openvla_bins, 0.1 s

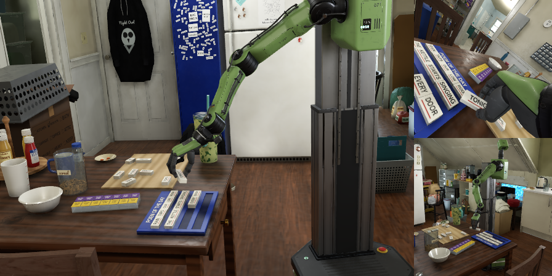R -99 132 1632, -14 95 27, -95 -6 -29, 21, tips 14 28 125, 23 64 125, 6 65 125, -10 43 56. Base. Camera 653, -7 -96 -28

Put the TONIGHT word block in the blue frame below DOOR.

136 131 116 126 141 131 17 129 128 128 128 128 128 128 128 127 128 128 128 128 128 128
